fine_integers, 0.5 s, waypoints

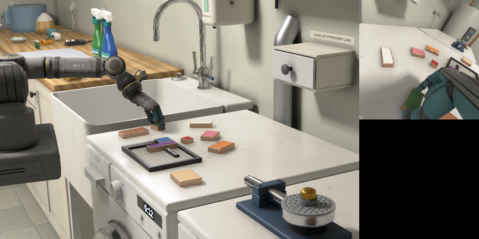R 487 153 869, 32 12 -94, 35 -94 0, 24, tips 13 13 105, 13 63 105, 5 37 62. Base. Camera 127 -1579 1373, 23 93 -27, 97 -25 -4
48682,15271,86854,-29871,-5456,-5191,2420,1265,1330,10457,1269,6338,10549,544,3682,6161,0,0,0

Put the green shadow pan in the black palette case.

47575,12545,89412,-28827,-8381,-4962,919,1312,2475,10256,1363,5190,10350,544,3697,5589,40,30,7
